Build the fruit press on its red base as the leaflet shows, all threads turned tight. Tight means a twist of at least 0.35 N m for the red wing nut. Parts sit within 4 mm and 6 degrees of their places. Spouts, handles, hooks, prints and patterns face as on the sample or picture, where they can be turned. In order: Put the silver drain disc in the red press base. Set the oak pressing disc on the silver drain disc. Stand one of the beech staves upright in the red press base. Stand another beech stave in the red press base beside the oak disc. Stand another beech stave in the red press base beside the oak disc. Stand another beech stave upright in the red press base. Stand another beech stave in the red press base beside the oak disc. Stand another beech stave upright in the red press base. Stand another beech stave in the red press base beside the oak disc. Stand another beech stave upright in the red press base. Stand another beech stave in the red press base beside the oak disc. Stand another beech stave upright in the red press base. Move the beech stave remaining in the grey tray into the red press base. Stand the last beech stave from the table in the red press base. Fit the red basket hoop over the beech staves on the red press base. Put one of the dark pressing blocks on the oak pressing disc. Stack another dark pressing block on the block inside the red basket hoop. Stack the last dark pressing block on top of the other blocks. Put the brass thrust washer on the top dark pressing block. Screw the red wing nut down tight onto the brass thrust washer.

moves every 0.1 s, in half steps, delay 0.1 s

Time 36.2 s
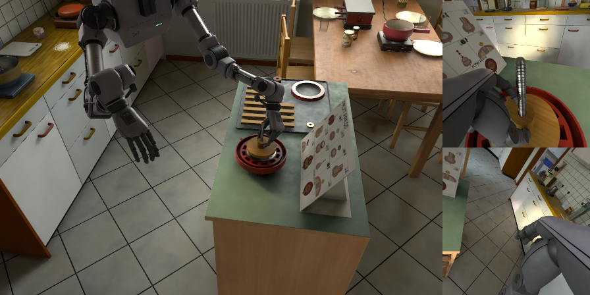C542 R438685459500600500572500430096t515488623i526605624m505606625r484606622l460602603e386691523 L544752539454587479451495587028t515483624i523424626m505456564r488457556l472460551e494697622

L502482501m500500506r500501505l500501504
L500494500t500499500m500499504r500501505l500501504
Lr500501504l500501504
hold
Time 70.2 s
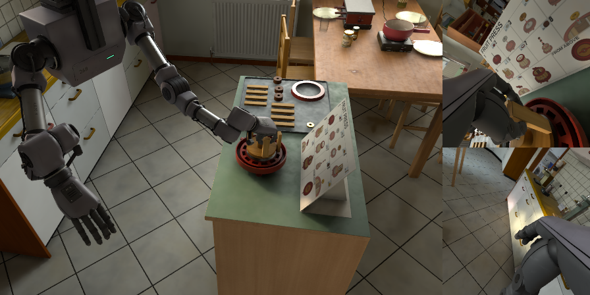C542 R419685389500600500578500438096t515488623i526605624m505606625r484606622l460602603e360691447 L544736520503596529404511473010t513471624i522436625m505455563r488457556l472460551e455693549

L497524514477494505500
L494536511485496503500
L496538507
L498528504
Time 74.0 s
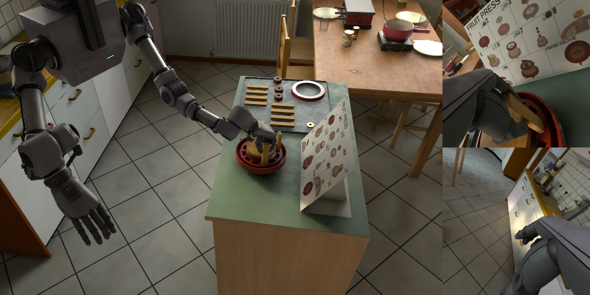C542 R419685389500600500578500438096t515488623i526605624m505606625r484606622l460602603e360691447 L544750521502600502405502468011t515472625i522436626m505455564r488457557l472460552e451702558

Lt500501500i500499500
L500496500
L500476500t501501500i500499500
L500456500i500499500
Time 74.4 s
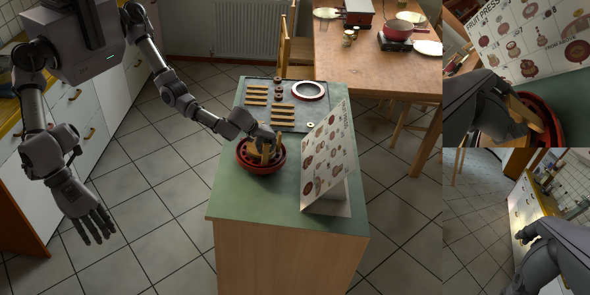C542 R419685389500600500578500438096t515488623i526605624m505606625r484606622l460602603e360691447 L544750521502600502405503468014t515473625i522435626m505455564r488457557l472460552e451702558

L500444500500498500500t500504500i500496500
L503440504499496502500t500505500i501495500m500501504r500501504l500501503
L515432522497488501500t500504500m500501507r500502506l501502505
L531426547496480500500i500498500m500501507r500502507l501502506
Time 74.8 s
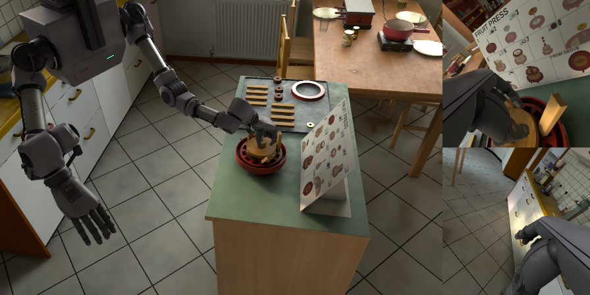C542 R419685389500600500578500438096t515488623i526605624m505606625r484606622l460602603e360691447 L544739522502600502406502467018t515477625i522431626m505455565r488458557l472460552e452702557

L545442575496476498500m500500506r500501505
L553462600496472498500m500500504r500501503l500500503
L544490615496470500500r500500502
L529508621494470499500l500500501
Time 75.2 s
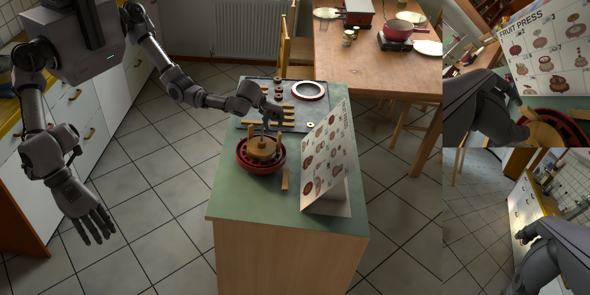C542 R419685389500600500578500438096t515488623i526605624m505606625r484606622l460602603e360691447 L552727536503600499413502451020t515478625i523429626m505456573r489460565l473462558e460700563

L509528626495472497500r500500501
L495536625495472497500
L481542622495470497500
L475544616496470498500
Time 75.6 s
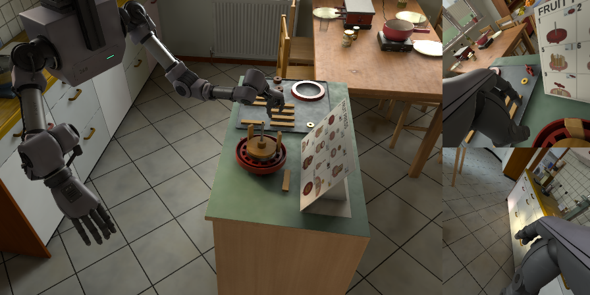C542 R419685389500600500578500438096t515488623i526605624m505606625r484606622l460602603e360691447 L556731562505600495425500434020t515478625i523429626m505456574r489460566l473462559e463706581

L468548617496472498500
L468546617497472496500
L466544616497472496500
L466544616496470495500
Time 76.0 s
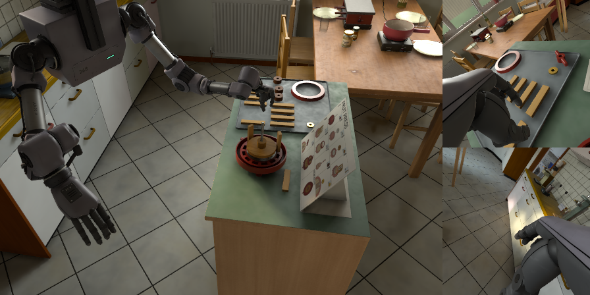C542 R419685389500600500578500438096t515488623i526605624m505606625r484606622l460602603e360691447 L550741587508599493441500419020t515478625i523429626m505456574r489460566l473462559e457712603

L467544619496470495500
L471542616497472496500
L472542617497472496500
L472542617497472496500
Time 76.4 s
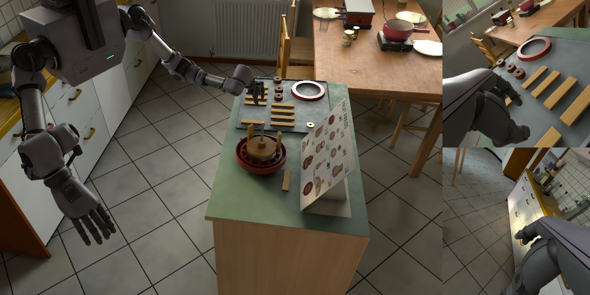C542 R419685389500600500578500438096t515488623i526605624m505606625r484606622l460602603e360691447 L543750612513599493459499409020t515478625i523429626m505456574r489460566l473462559e451711626

L475540616497472496500
L478540620497470496500
L479540621498470495500
L480540619498472495500
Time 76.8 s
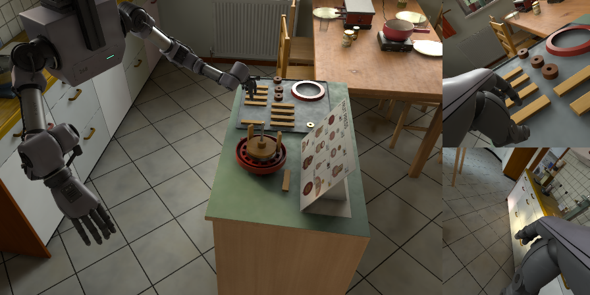C542 R419685389500600500578500438096t515488623i526605624m505606625r484606622l460602603e360691447 L538759637518598494480498402020t515478625i523429626m505456574r489460566l473462559e448703646

L483540614498472495500
L486538613498472495500
L490534588499478497500
L495528563499484497500
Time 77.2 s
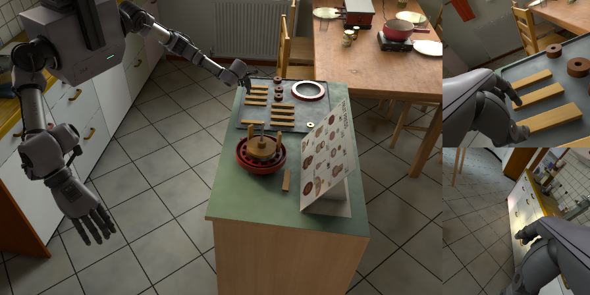C542 R419685389500600500578500438096t515488623i526605624m505606625r484606622l460602603e360691447 L534768662523597497500497400020t515478625i523429626m505456574r489460566l473462559e446696656

L498516529
hold
hold
L500500500
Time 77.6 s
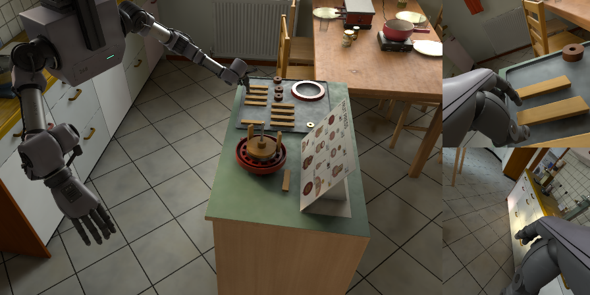C542 R419685389500600500578500438096t515488623i526605624m505606625r484606622l460602603e360691447 L534771670524597498507496400020t515478625i523429626m505456574r489460566l473462559e447695656

L500504500t500497500i500503500
L499518502500506500500t500493500i500506500
L495530504500510500500
L496524503t500494500i500506500
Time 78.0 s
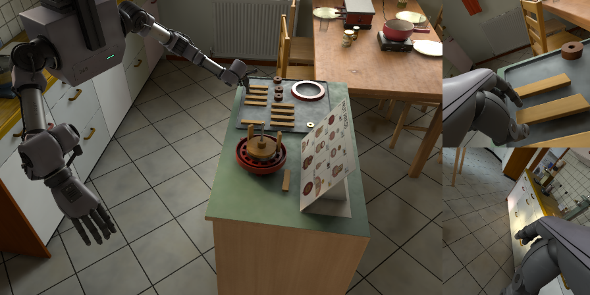C542 R419685389500600500578500438096t515488623i526605624m505606625r484606622l460602603e360691447 L533774671524597497504496400015t515474625i522433626m505456574r489460566l473462559e446696656

L499510502i500506500
L502506501t500496499i500504499
L500508500m500500498r500500498l500500499
L499510497l500500498
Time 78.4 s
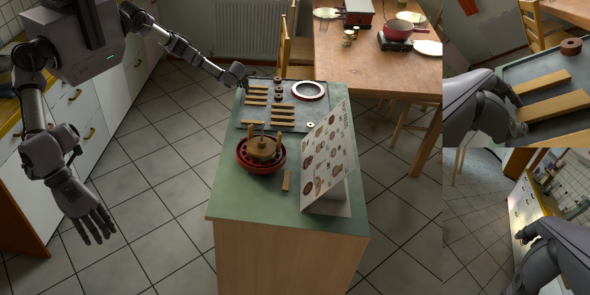C542 R419685389500600500578500438096t515488623i526605624m505606625r484606622l460602603e360691447 L533776671524597497503496400012t514473625i522436626m505456574r489460566l473462559e446698654

L498506499t502496499m500500497r500500497
L503482499502500501500
L511452497
L530424496
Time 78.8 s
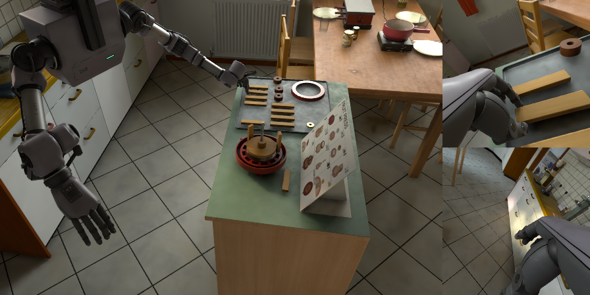C542 R419685389500600500578500438096t515488623i526605624m505606625r484606622l460602603e360691447 L534774671524597497503497400012t515473625i522435626m505456571r489460563l473462557e446697655

L544416495
L561422492
L576432489
L586450488
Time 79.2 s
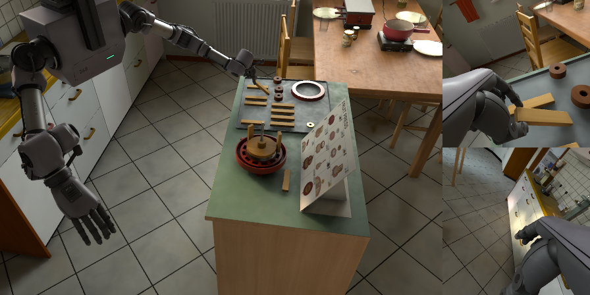C542 R419685389500600500578500438096t515488623i526605624m505606625r484606622l460602603e360691447 L544757670524597498503497400012t515473625i522435626m505456571r489460563l473462557e452689659

L587464486
L571470487
L549470490
L523480496
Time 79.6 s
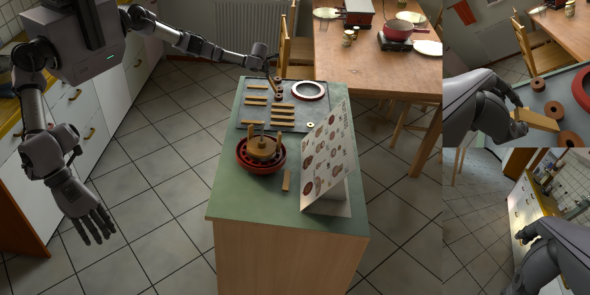C542 R419685389500600500578500438096t515488623i526605624m505606625r484606622l460602603e360691447 L560749667523597497503496400012t515473625i522435626m505456571r489460563l473462557e466692642

hold
hold
hold
L497484476501508503500t501495499i500505499m500500499r500499499l500500499
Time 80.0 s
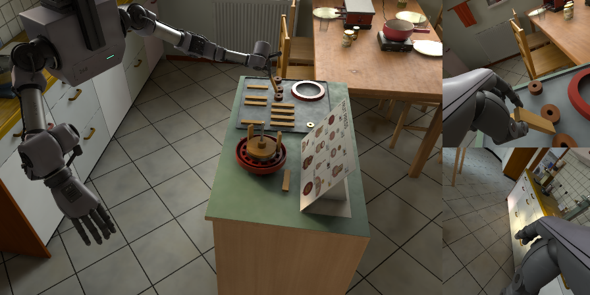C542 R419685389500600500578500438096t515488623i526605624m505606625r484606622l460602603e360691447 L562747667524597497503497400012t515473625i522435626m505456571r489460563l473462557e469691639

L491468450502518505500t501493498i500507498m500500498r500499498l500500498
L485460419502526508500t501491498i499508498m500500497r500500497
L477460396503534511500t501490498i499510497m500500497r500500497l500500498
L474468376503538511500t501489497i499511496m500500497l500500498
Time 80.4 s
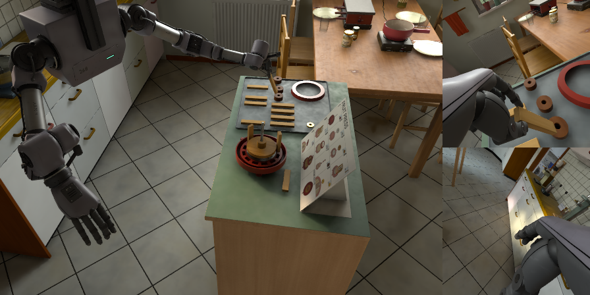C542 R419685389500600500578500438096t515488623i526605624m505606625r484606622l460602603e360691447 L560741654519598496489498401011t515472624i522436626m505456568r489459561l473462556e466692643

L473480374505540512500t502487497i499513496m500500497r500499497l500500498
L473488371505542512500t502486496i499514495m500500497l500499498
L473492371506542510500t503484496i499515495r500499498l500499498
L474496372506544510500m500499498l500499498
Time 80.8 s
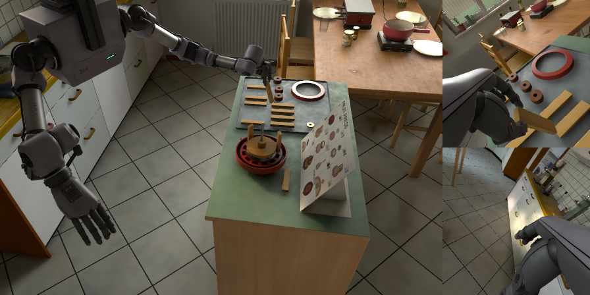C542 R419685389500600500578500438096t515488623i526605624m505606625r484606622l460602603e360691447 L554736628510599496460500408010t514471624i522436625m505456565r488459557l473462553e462699638

L475498370506546510500r500499499
L474498372509546509500t503487497i499513496r500499499l500499499
L473498374510546508500t503488497i499511496
L473498371509548505500t503493498i500507498l500499499
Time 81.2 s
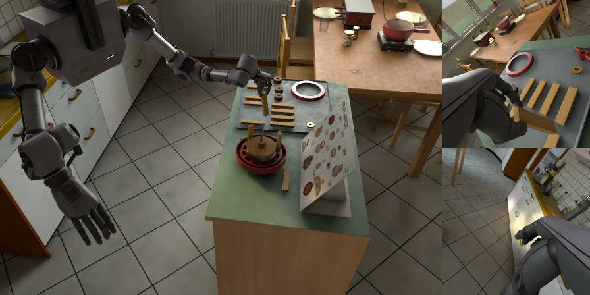C542 R419685389500600500578500438096t515488623i526605624m505606625r484606622l460602603e360691447 L548736600503600500432502427010t514471624i522436625m505455563r488457556l472461551e459709620

L473498374509548505500
L473498371511550504500r500500501
L475496379510550503500m500500501l500500501
L479498404508540502500t501492498i499508498
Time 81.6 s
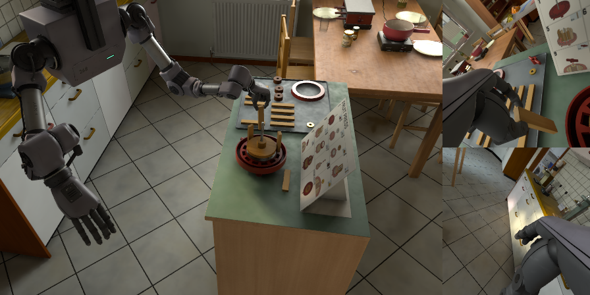C542 R419685389500600500578500438096t515488623i526605624m505606625r484606622l460602603e360691447 L542735573501600508410504456011t515472624i522436625m505455563r488457556l472460551e452715598

L487498431506528501500t501490498i499510497
L492500464502516501500t501492498i499508498m500500499r500500499
L498500487i499507498
Lm500501500r500501500
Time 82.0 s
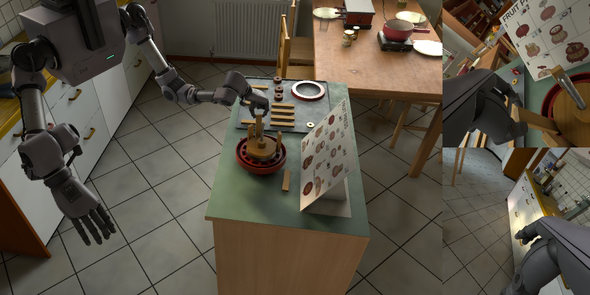C542 R419685389500600500578500438096t515488623i526605624m505606625r484606622l460602603e360691447 L539734561502599511404504473011t515472624i522436626m505455564r488457556l472460552e448716586

Lt502493499m500500501r500500501
L500502500
L498514499501498498500
L499526497
